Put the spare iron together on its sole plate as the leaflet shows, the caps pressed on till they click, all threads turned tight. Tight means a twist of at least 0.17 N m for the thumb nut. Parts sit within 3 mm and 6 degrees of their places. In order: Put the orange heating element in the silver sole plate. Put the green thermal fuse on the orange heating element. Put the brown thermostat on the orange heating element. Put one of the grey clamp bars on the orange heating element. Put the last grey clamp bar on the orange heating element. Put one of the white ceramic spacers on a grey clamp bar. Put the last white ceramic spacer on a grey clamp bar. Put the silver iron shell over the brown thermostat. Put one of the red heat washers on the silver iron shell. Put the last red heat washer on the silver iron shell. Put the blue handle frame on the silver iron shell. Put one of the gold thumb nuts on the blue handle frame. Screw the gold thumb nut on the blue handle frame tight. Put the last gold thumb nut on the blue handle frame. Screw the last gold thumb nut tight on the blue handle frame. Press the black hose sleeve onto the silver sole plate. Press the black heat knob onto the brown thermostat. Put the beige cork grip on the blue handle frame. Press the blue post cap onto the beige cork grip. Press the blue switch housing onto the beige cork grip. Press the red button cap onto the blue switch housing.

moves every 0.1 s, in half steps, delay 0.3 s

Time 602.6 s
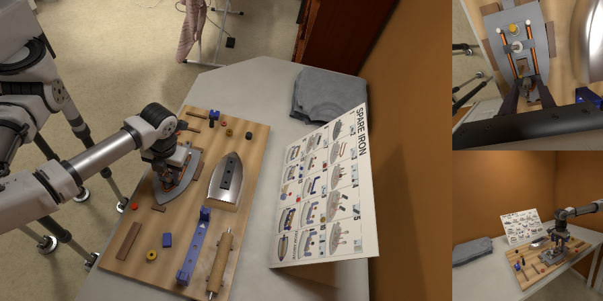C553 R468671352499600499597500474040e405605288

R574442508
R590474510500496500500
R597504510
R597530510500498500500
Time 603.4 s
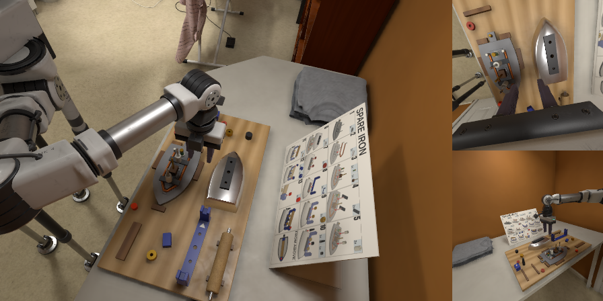C553 R493652354499600499597501476040e425596296

R538546503500498497500
R520530500
hold
hold
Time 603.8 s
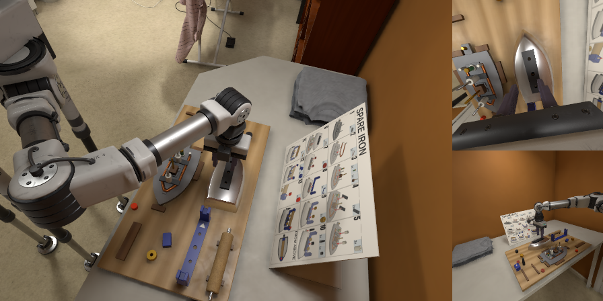C553 R509664356499600500597501477040e438602300

hold
hold
hold
R500514500
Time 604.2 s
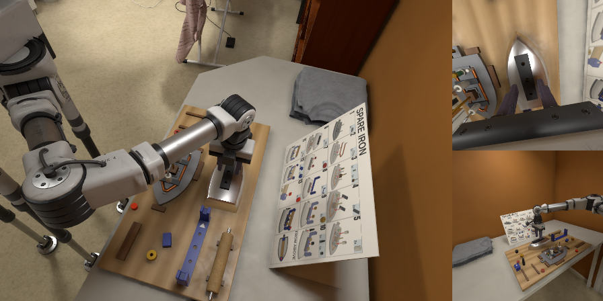C553 R511668356500600500598500478040e439604301

R500526500
R500532500
R500528500
R500518500
hold
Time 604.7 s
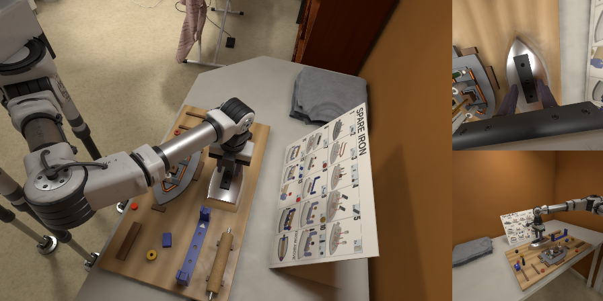C553 R511671356500600500598500478040e439605301

hold
R500500500
R500500500500500500477
hold
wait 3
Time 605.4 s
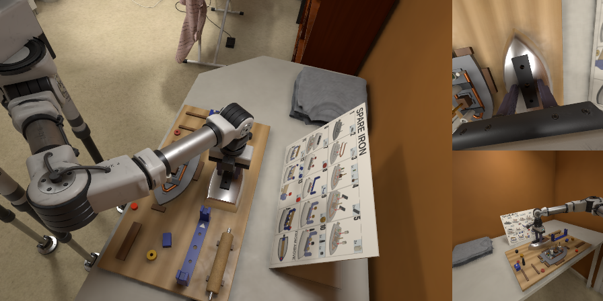C553 R511674356500600500598500478040e440607301

hold
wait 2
R500482500
R497462500500504500500
R492432501500520500500
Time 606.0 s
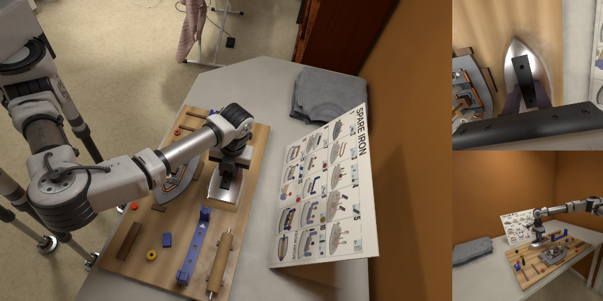C553 R511674356500600500598500478028e440607301

R483414502500538500500
R475414504500556500500
R468432506500568500500e475458496
R468450506500572500500
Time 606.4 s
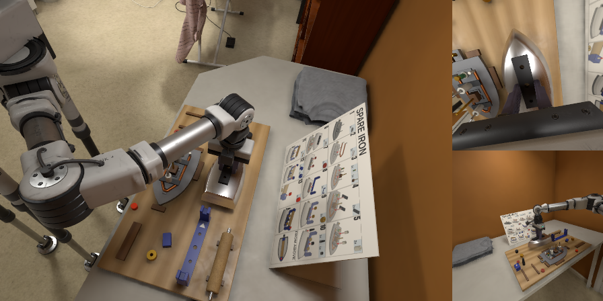C553 R510665356500600500595500469028e439603301

R468462506502574501500
R468470506502574501500
R466476505500574500500e476482495
R466478505500574500500e479496492
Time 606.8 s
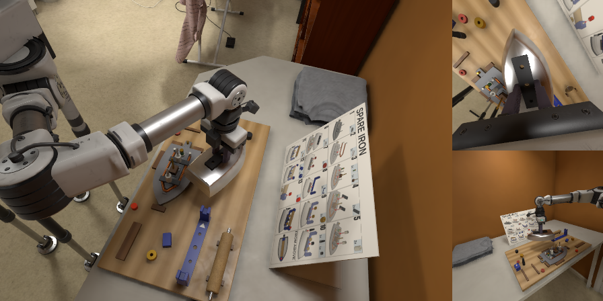C553 R504652357500600499571499429028e434594300

R466482505500574500500e478492493
R466484505502574501500e480496493
R466488505500574500500e482500491
R468490503500574500500e480494493
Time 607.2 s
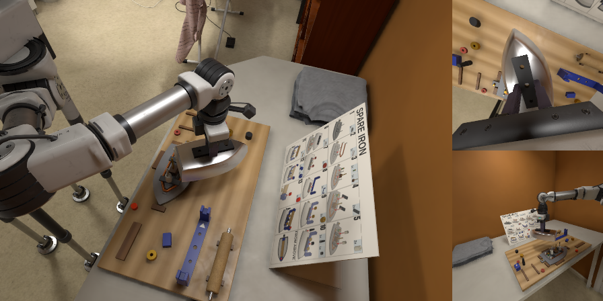C553 R497647358500600500525500403028e429590299

R468492503499574502500e483498492
R466494505502576501500e483504492
R467496508502574501500e479494494
R468498506500574500500e480498493
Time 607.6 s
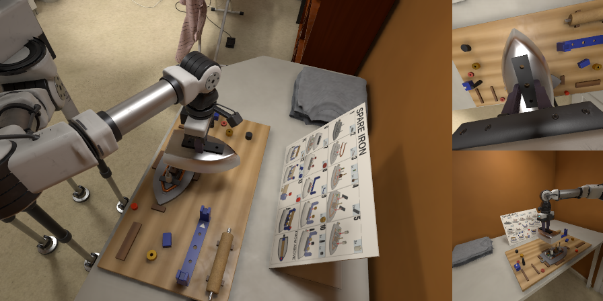C553 R491644359500600499473500404028e424589298

R469498504500574500500e483504492
R466502505502574501500e478498493
R468504503502574501500e480502493
R466506505500574500500e483506492
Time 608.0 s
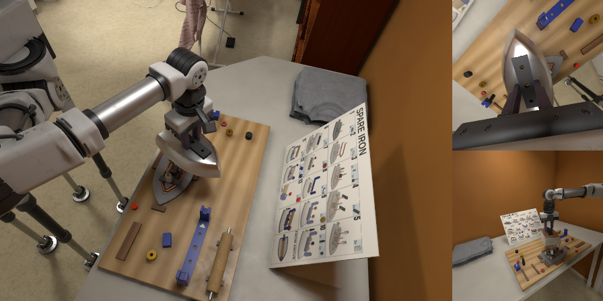C553 R484644360500600499428500430028e420588296

R466510505500576500500e479498494
R466514505500576500500e474480501
R468522506502572501500e473476502
R475542504502556501500e483490500
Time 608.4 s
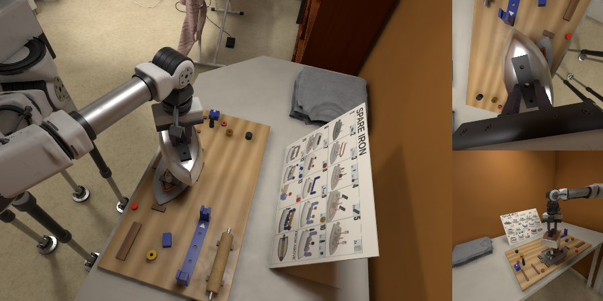C553 R477645361500600500403500476028e416589295

R483560502500538500500e495506496
R492558501500520500500e504514495
R497544500e507512498
R500522500
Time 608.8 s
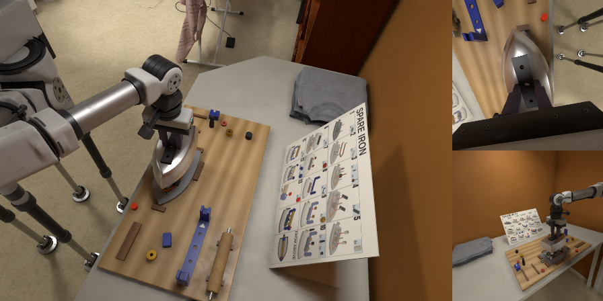C553 R471652362500600500402500521028e411586295

hold
R500500500
hold
hold
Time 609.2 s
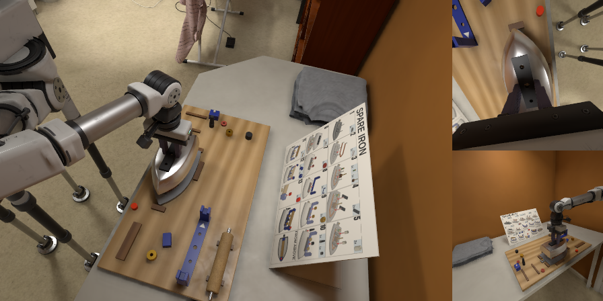C553 R471660362500600500403500526028e412588294

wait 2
R500502500
R502504501499500502500
R502508501
R503510500499502502500
R500512500
R500510500
R500510500
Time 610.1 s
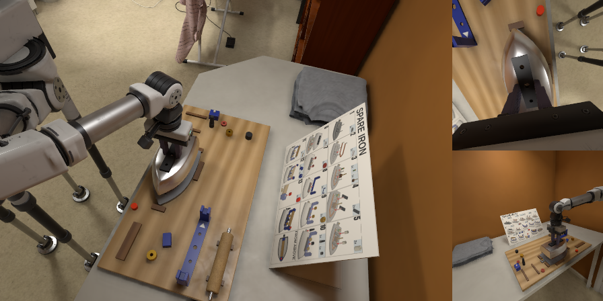C553 R471661362499600499403499526028e413588294

R500508500
hold
hold
R500498500
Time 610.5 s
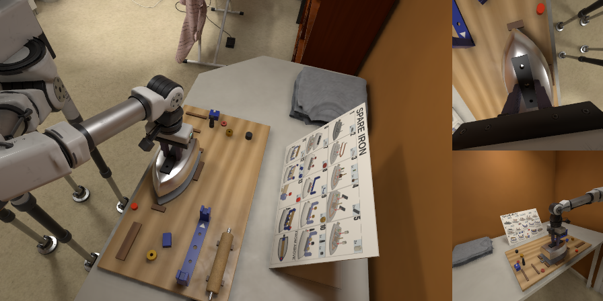C553 R471663362499600499404499527028e414589294

hold
R500502500
R500506500
R500514500
R500522500
R500526500
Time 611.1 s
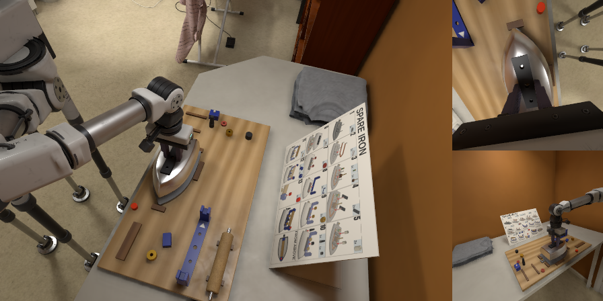C553 R471664362499600499404499527028e414589294

R500524500
R500520500
R500514500
hold
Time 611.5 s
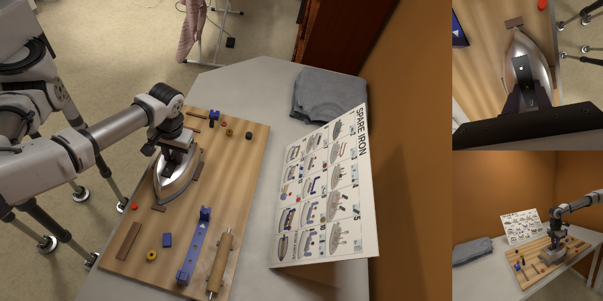C553 R471669362499600499404499527028e416591294

R500502500
hold
hold
R500500500
hold
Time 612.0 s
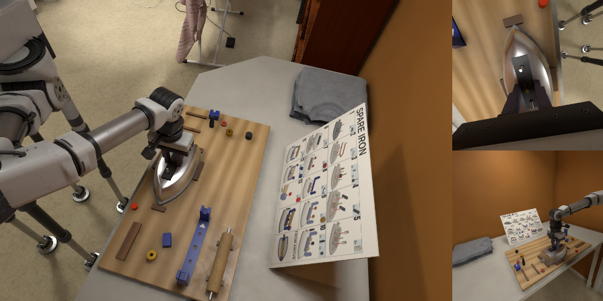C553 R471671362499600499404499527028e416592294

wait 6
R500500500500500500510
R500500500500500500508
hold
hold
R500496500500500500496
R500482500500498500500
R499462504500490500500
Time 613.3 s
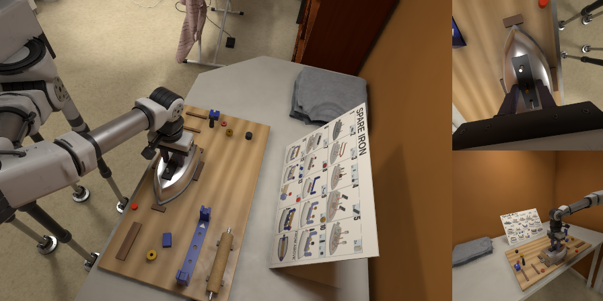C553 R471671362499600499404499527038e416592294

R498438516500470500500
R498428529500450500500
R497440538499434502500
R498464543499426502500
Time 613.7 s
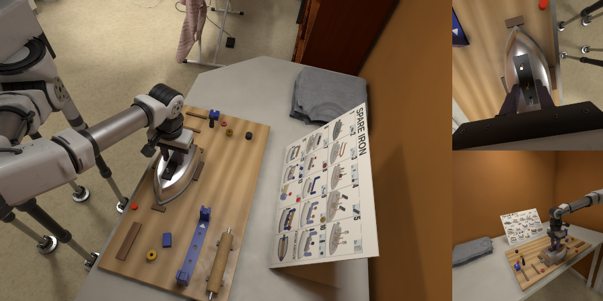C553 R471667362499600499403499524034e415590294

R496482545500422500500e546520512
R496492545500422500500e547528508
R496500545502422501500
R496508545502422501500
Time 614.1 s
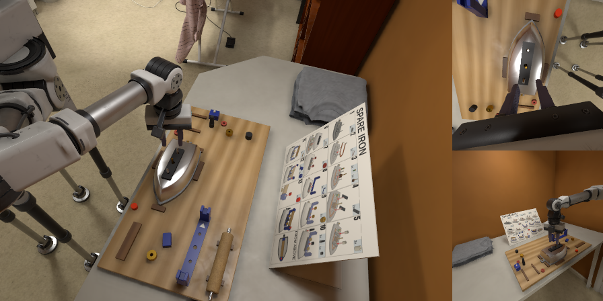C553 R470655369499600498402499482034e419588296

R496512545500422500500
R498516543500422500500
R498518543500422500500
R495522544502424501500
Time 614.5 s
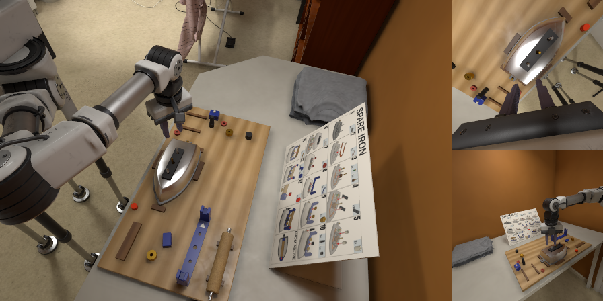C553 R470655378499600499426499433034e429593298

R495524544500424500500
R496528545500422500500e551536528
R498532543500422500500
R498534543502424501500
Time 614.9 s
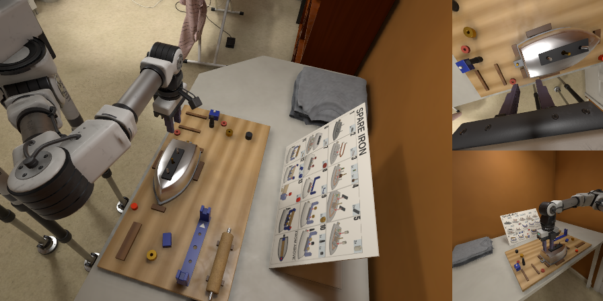C553 R469658387500600499472499404034e439598303

R496538542502426501500
R497540538502434501500
R497538528501452498500
R498530516501470498500
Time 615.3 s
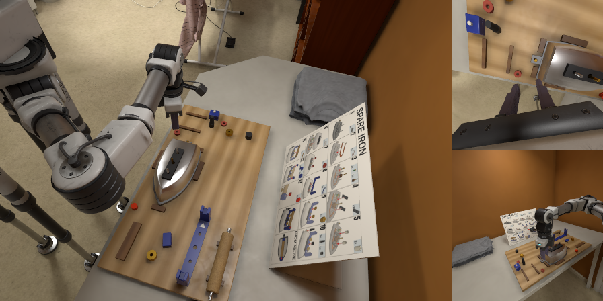C553 R468665396499600499526499403034e449605308

R500516507500486500500
hold
hold
hold
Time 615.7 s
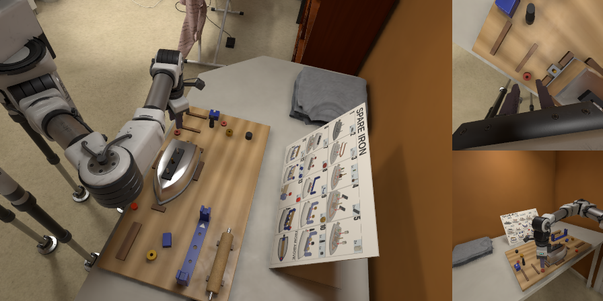C553 R468672402500600499559500419034e455610313

hold
R500512500
R498526499
R498544499501498498500
R500552500
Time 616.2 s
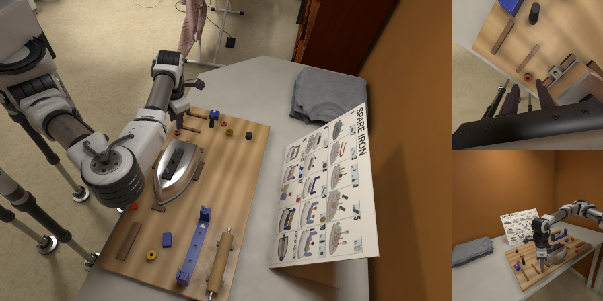C553 R468673402499600499560500420034e455610313

R500546500
R500532500
R500516500
hold
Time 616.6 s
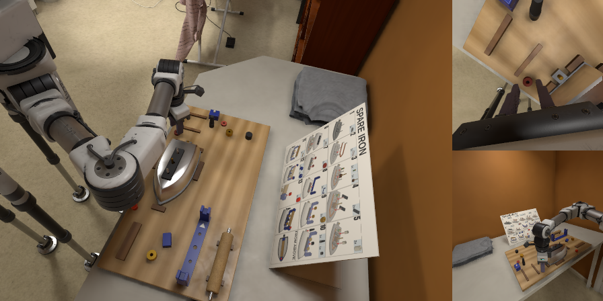C553 R468681402500600500561500421034e456614313

hold
hold
R500500500500500500477
hold
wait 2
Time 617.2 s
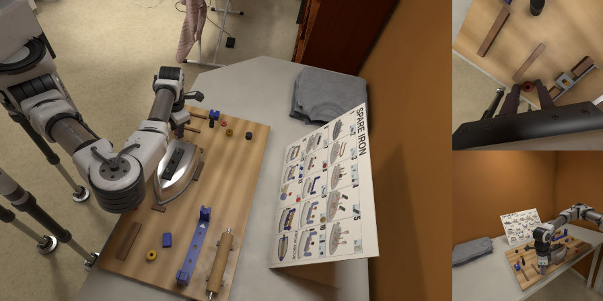C553 R468685402500600500561500421034e456616313

hold
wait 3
R501484498
R502464494500498500500e492486491
R502442477500488500500e477480480
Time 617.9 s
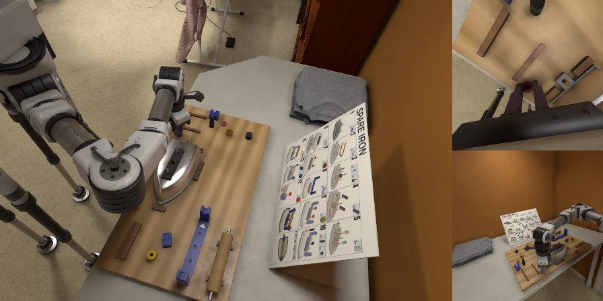C553 R468685402500600500561500421021e456616313

R506430459500476500500
R509426442500466500500
R510430430499460502500
R513438420499456502500
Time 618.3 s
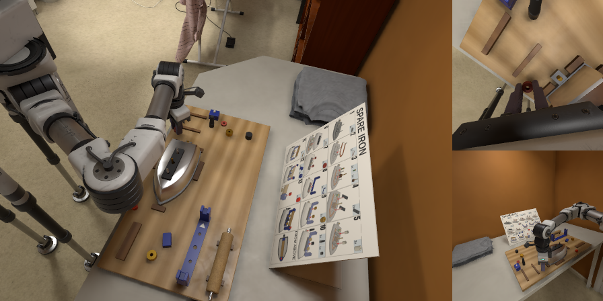C553 R468679401500600500564500423021e454614311

R514446415499452502500
R513460412499450502500
R512476417499454502500
R510498440500466500500
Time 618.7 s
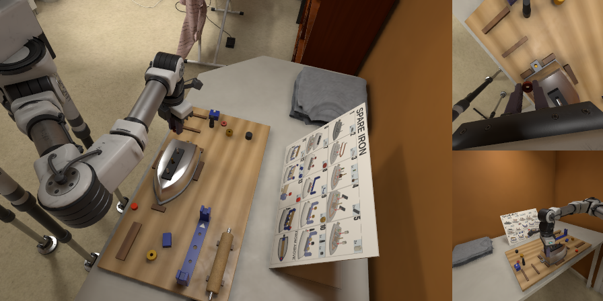C553 R470664387500600500582500442021e441608301

R505514466498480499500
R502514487
R501506496500498500500
R500502500
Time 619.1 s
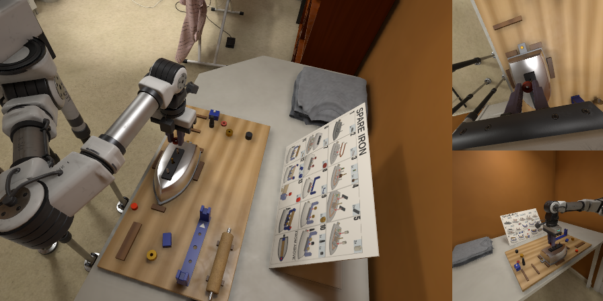C553 R472659371499600500595501470021e427611294

hold
hold
hold
hold
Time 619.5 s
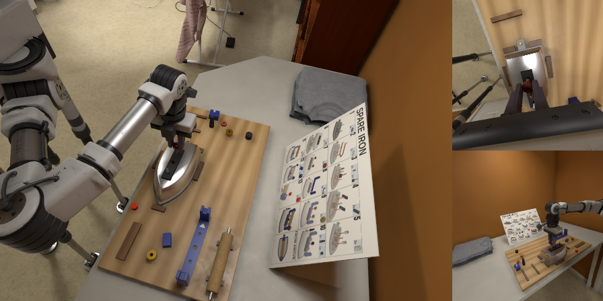C553 R473661370499600500596501474021e426612293

R502502501
R502504501
R500508503
R499510502
R500510500
R500510500
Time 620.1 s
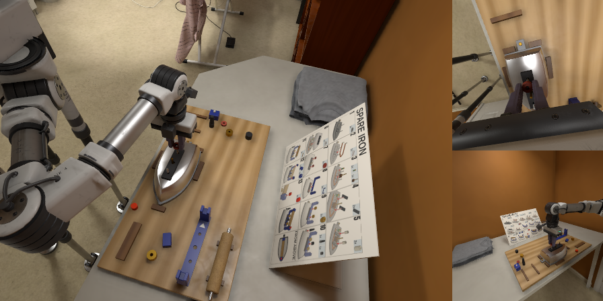C553 R473661370499600500596501474021e426612293

R500510500
R500508500
R500500500
hold
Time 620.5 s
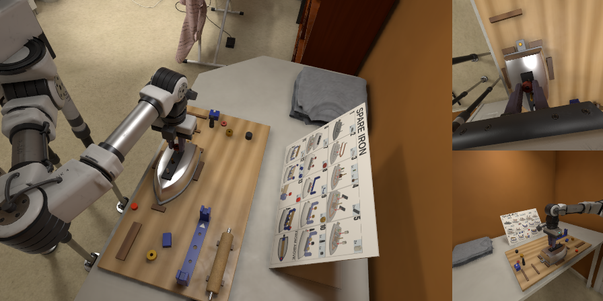C553 R473663370499600500596501474021e426613293

hold
hold
hold
hold
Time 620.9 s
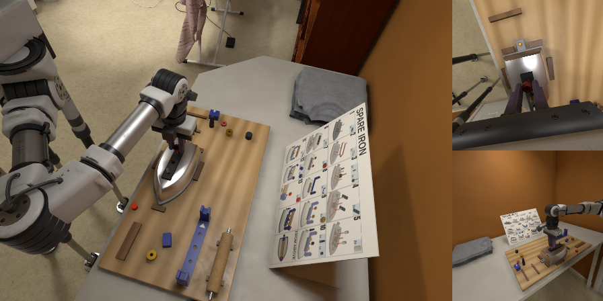C553 R473663370499600500596501474021e426613293

hold
R500502500
R500506500
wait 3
R500504500
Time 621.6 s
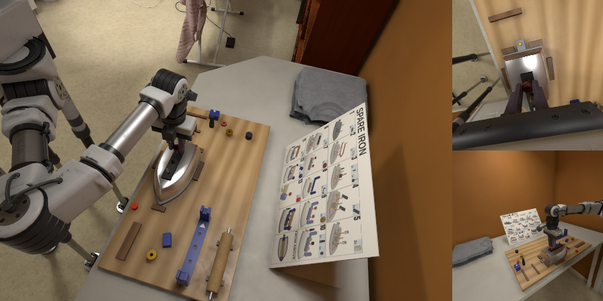C553 R473664370499600500596501474021e426613293

R500512500
R500518500
R500522500
R500520500
R500512500
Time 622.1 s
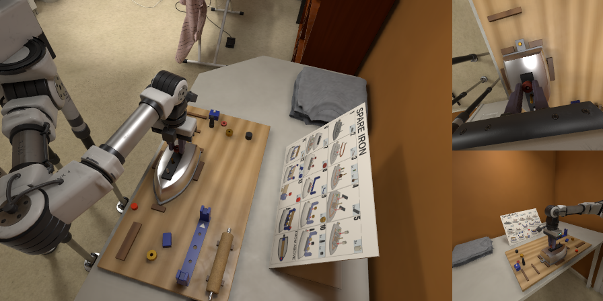C553 R473665370499600500596501474021e426614293

R500506500
hold
hold
R500502500500500500510
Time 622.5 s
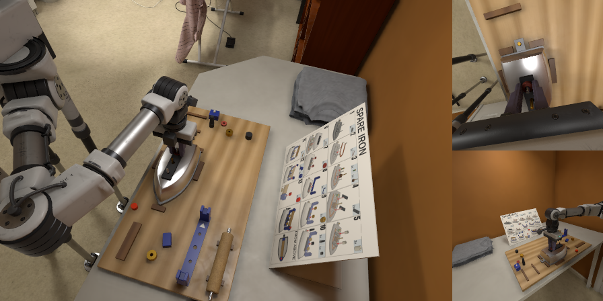C553 R473669370499600500596501474021e426616293

R500502500500500500509
hold
hold
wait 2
R502492501500498500504
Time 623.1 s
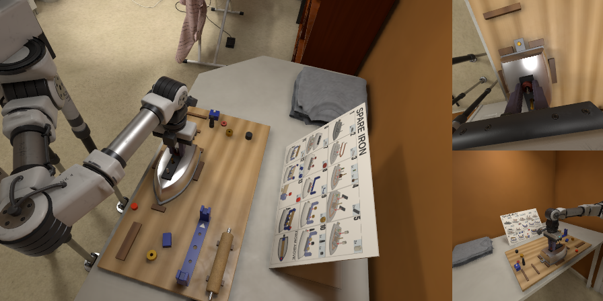C553 R473669370499600500596500474026e426616293

R502476504
R511458516500498500500
R523442532500496500500
R540444553500492500500
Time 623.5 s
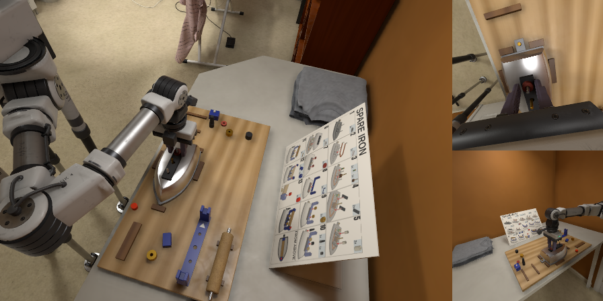C553 R473668370500600500597500474030e426616293

R553462570500488500500
R560486580500486500500
R562504584500486500500
R562516581501486498500
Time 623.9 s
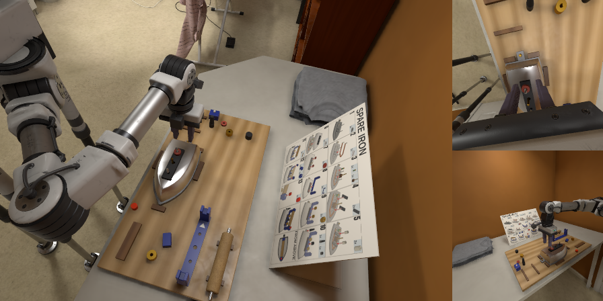C553 R479657378500600500598500478034e434610297

R562524581501486498500e576516572
R560532580501488498500
R560538577501488498500
R556542572501488498500
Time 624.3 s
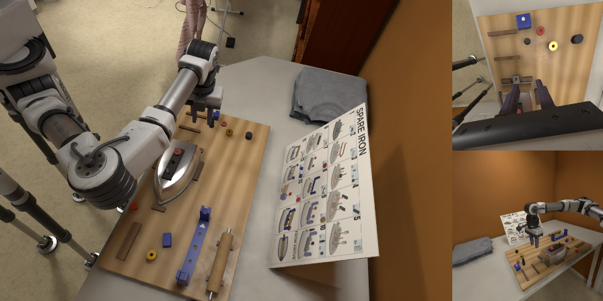C553 R491658394500600500599500488034e452607311

R550546567501488498500
R540546553501492498500
R528540533501494498500
R514526515
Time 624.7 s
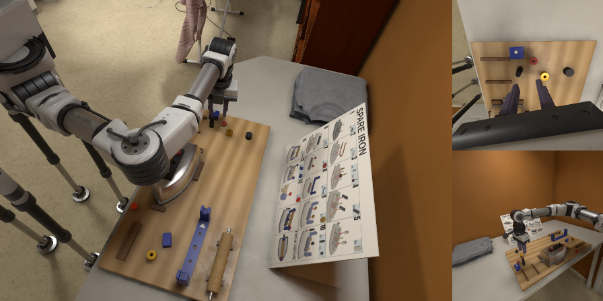C553 R503666410500600500600500497034e465611325

R505512506
hold
hold
hold
